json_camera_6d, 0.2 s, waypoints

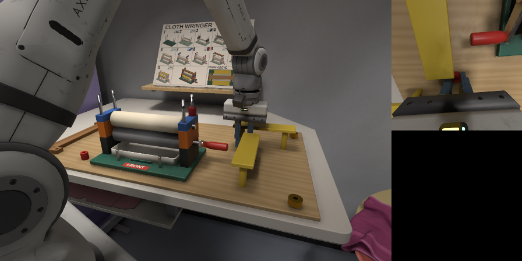R 134 37 633, 1 93 37, -95 -11 30, 19. Camera 299, -2 -93 -36
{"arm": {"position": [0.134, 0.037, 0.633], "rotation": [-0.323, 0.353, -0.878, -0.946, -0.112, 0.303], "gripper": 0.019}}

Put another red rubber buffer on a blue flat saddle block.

{"arm": {"position": [0.133, 0.014, 0.624], "rotation": [-0.323, 0.353, -0.878, -0.946, -0.112, 0.303], "gripper": 0.009}}
